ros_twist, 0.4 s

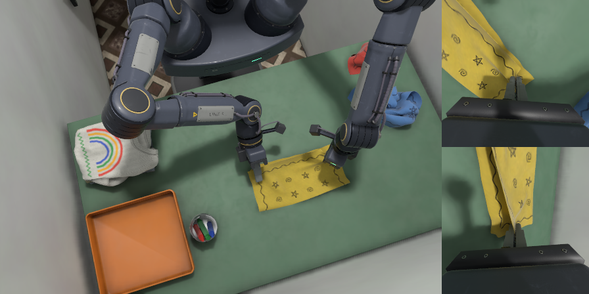R 533 -49 28, 71 1 -71, 71 1 71, 2. L 531 178 29, 0 0 -100, -71 70 1, 2. Base. Camera 653 -196 984, -24 7 -97, 29 96 0

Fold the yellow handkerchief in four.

right_twist: {linear: {x: -0.011, y: 0.001, z: -0.018}, angular: {x: 0.00, y: 0.00, z: 0.00}}
right_gripper: {position: 0.003}
left_twist: {linear: {x: -0.009, y: 0.002, z: -0.028}, angular: {x: 0.00, y: 0.00, z: 0.00}}
left_gripper: {position: 0.003}
cmd_vel: {linear: {x: 0.000, y: 0.000}, angular: {z: 0.000}}
